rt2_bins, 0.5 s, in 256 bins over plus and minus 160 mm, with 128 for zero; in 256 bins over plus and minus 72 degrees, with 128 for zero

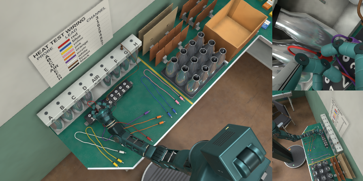R 690 8 105, 92 -21 -32, -32 1 -95, 22, tips 0 30 106, 13 8 135, -11 6 136. Base. Camera 190 252 1505, 24 -30 -92, -77 -64 1

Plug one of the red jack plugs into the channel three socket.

0 122 116 122 128 132 117 242 128 128 128 128 128 128 128 128 128 128 128 128
